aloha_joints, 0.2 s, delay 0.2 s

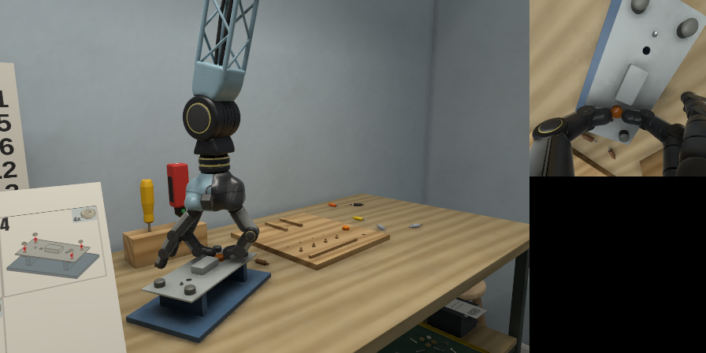R joints 7 70 0 95 -4 15 -24, 700 -76 63, 0 -1 -100, 94 35 0, 13, tips 0 -21 156, 30 108 169, 0 16 158, -30 108 169. Torso joints 800. Camera 296 537 349, 43 -89 -17, -90 -43 -2
[0.120, 1.218, 0.007, 1.659, -0.064, 0.266, -0.411, 0.09, 0.000, -0.021, 0.156, 0.030, 0.108, 0.169, 0.000, 0.016, 0.158, -0.030, 0.108, 0.169, 0.800]

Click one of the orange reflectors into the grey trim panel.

[0.123, 1.211, 0.009, 1.666, -0.065, 0.266, -0.412, 0.00, 0.000, -0.019, 0.157, 0.030, 0.109, 0.168, 0.000, 0.011, 0.157, -0.030, 0.109, 0.169, 0.800]
